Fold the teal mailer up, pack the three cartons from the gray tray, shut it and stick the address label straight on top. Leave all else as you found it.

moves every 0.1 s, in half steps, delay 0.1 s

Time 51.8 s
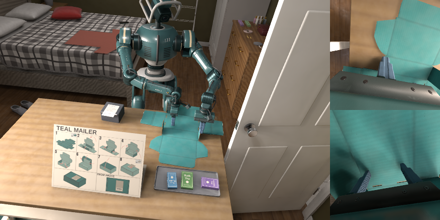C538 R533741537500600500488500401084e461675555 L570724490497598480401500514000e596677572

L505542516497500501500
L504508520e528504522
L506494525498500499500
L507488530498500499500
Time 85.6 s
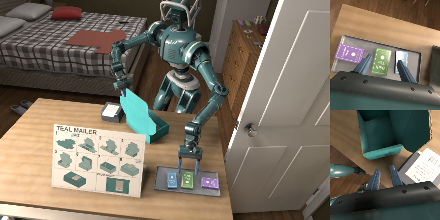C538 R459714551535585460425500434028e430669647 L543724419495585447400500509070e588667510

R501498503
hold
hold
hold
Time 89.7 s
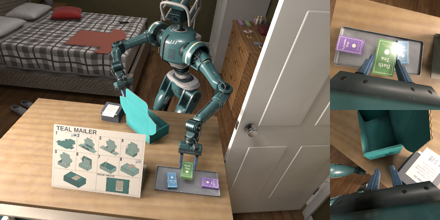C538 R459714551535585460425500434028e429669648 L543724430492588453401500517057e593664511

L474474609502530501500
L474476609502530501500
L472476609502530501500
L468478607502528501500
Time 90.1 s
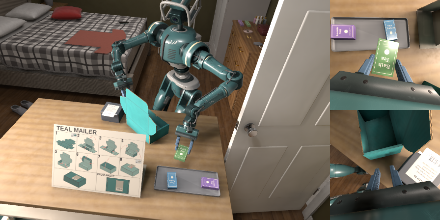C538 R459714551535585460425500434028e429669648 L538718452483588456407500537057e606647515

L462482605502528501500
L451488602502526501500
L441490598502522501500
L431494591502518501500
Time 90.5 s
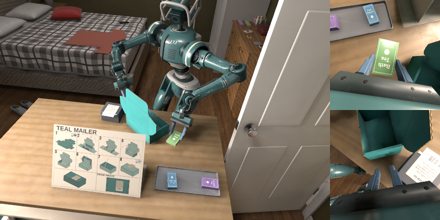C538 R459714551535585460425500434028e429669648 L529715474475588460416500554057e609637518

L425500584500514500500
L420504581500512500500
L419504578500512500500
L419504578500512500500e443596481
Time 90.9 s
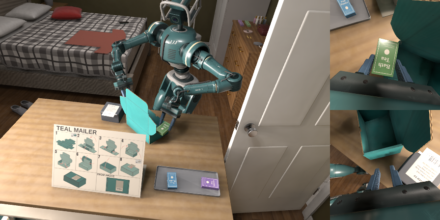C538 R459714551535585460425500434028e429669648 L513715491471588463422500563057e605650515

L419504578502512501500
L419504578502512501500
L421506579500514500500
L421504577500512500500
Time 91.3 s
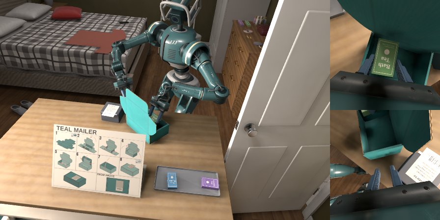C538 R459714551535585460425500434028e429669648 L496715508468588466428500569057e590670512

L424504574500512500500
L443504557500508500500
L462502538499506502500
L483500518
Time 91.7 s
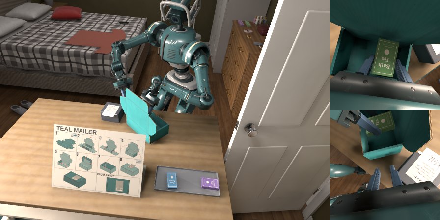C538 R459714551535585460425500434028e429669648 L483716521466588468433500574057e572683513

hold
L500500500
hold
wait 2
L502518501
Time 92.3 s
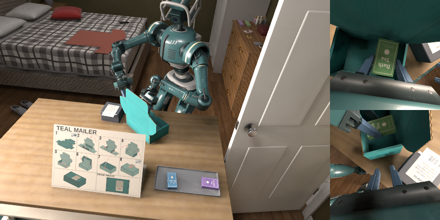C538 R459714551535585460425500434028e429669648 L481716523465588469433500575057e570684514

L502540501
L502570501
L502586501
L504584501
